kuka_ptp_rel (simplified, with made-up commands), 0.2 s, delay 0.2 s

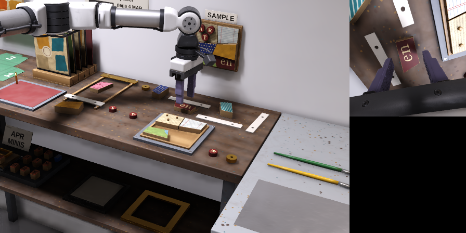R joints -11 86 89 68 94 89 32, 825 -249 46, 0 -2 -100, -100 -3 0, 52. Torso joints 620. Camera -239 -882 592, 76 48 -44, 55 -83 5

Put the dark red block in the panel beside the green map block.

PTP_REL {A1 0.06, A2 0.03, A3 -0.02, A4 -0.14, A5 -0.03, A6 0.02, A7 0.08}
